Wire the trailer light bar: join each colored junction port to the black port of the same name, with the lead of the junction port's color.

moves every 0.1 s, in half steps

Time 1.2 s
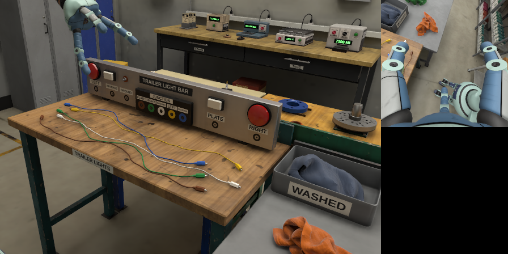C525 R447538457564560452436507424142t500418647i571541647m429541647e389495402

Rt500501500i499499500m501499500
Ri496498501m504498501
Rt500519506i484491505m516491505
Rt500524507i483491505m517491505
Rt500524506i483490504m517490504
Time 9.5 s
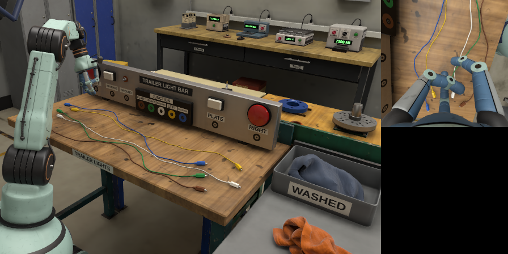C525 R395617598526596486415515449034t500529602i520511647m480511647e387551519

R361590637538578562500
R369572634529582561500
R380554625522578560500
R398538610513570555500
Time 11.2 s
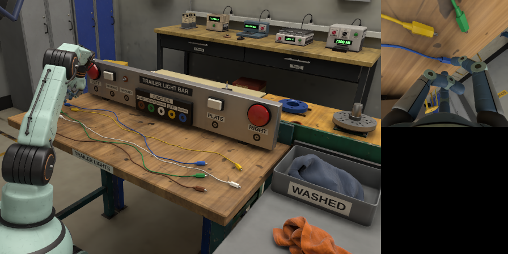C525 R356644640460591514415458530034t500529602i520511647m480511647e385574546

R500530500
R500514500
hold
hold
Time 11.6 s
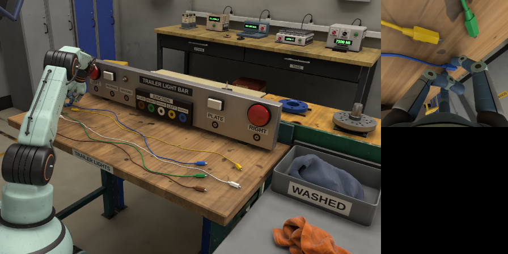C525 R356648640460591514415458530034t500529602i520511647m480511647e385575546

hold
hold
Ri495497500m505497500
Ri487493495m512493495
Ri486492493m514492493
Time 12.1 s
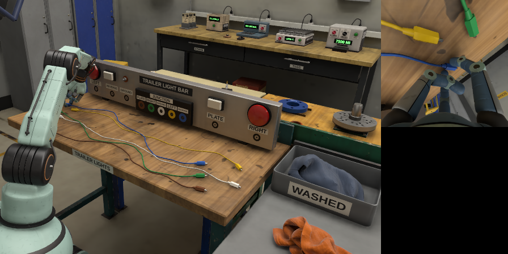C525 R356648640460591514415458530031t500529602i518510647m482510647e385575546

Ri486492492m514492492
Ri486493491m514493491
Ri485495491m515495491
Rm515497491
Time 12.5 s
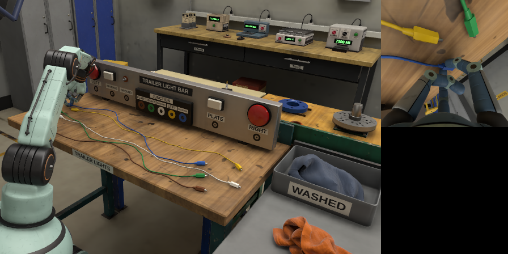C525 R356648640460591514415458530019t500529602i512503643m488503642e385575546

Rt500499499i486499493m515499493
Rt500499498
Rt500499498
hold
hold
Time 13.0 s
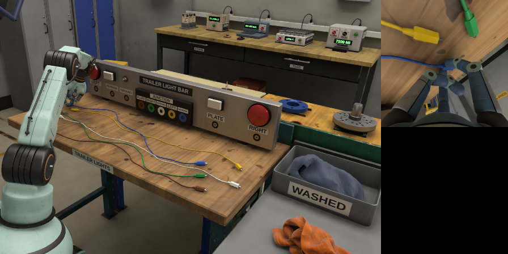C525 R356648640460591514415458530018t500528600i512503642m488503642e385575546

R500484500
R502462499500502500500
R506440499500508500500
R514432498500518500500
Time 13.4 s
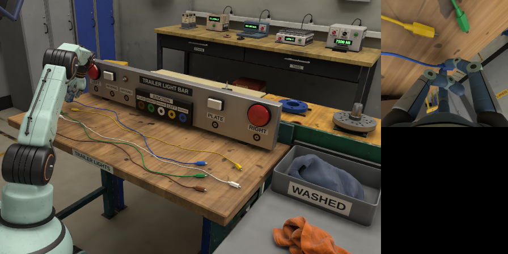C525 R357641640460591515416458533018t500528600i512503642m488503642e385573545

R528450494500536500500
R541474493500552500500
R545488493501558502500
R545492493501560502500
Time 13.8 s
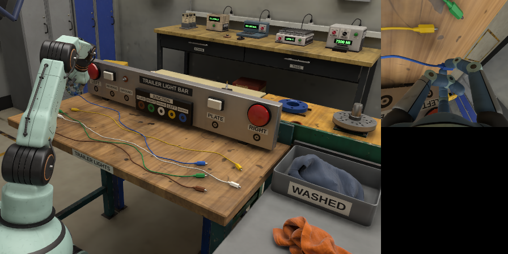C525 R365633639467590528432457559018t500528600i512503642m488503642e387564536

R544494491500558500500
R542494492500558500500
R543492494500560500500
R545492493500560500500
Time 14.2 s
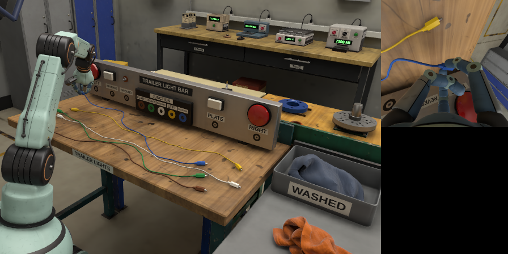C525 R375632638482590540465456583018t500528600i512503642m488503642e388558528

R542494492499558498500
R542494492501558497500
R543494494502560499500
R543494494500560500500
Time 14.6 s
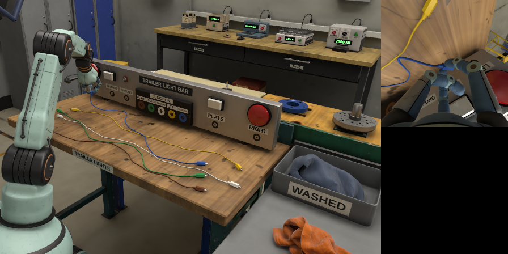C525 R385630637501589545503455589018t500527600i512503642m488503642e388555524

R544494496500560500500
R542494501500558500500
R541496513499550498500
R538498527501540497500
